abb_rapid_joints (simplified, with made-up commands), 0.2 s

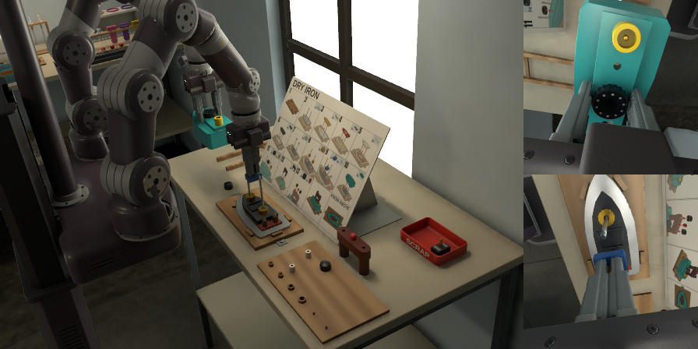R joints -26 12 26 107 0 36 116, 368 -38 976, -1 0 -100, 100 0 -1, 4. L joints 0 -2 23 115 0 44 -90, 359 190 1041, 0 0 -100, -100 0 0, 42. Torso joints 716. Base. Camera -113 -1151 1664, 36 79 -51, 88 -46 -10
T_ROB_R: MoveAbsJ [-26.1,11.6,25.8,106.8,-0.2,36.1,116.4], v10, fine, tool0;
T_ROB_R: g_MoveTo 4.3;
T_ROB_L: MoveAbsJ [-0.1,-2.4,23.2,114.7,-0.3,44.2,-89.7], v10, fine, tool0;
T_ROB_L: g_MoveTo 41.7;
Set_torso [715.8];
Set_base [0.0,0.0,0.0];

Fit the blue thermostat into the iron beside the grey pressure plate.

T_ROB_R: MoveAbsJ [-26.3,17.2,28.7,106.3,-0.1,27.7,116.1], v300, fine, tool0;
T_ROB_R: g_MoveTo 0.3;
T_ROB_L: MoveAbsJ [-0.1,-2.2,23.4,114.8,-0.2,43.8,-89.8], v10, fine, tool0;
T_ROB_L: g_MoveTo 31.3;
Set_torso [718.3];
Set_base [0.1,0.0,0.0];
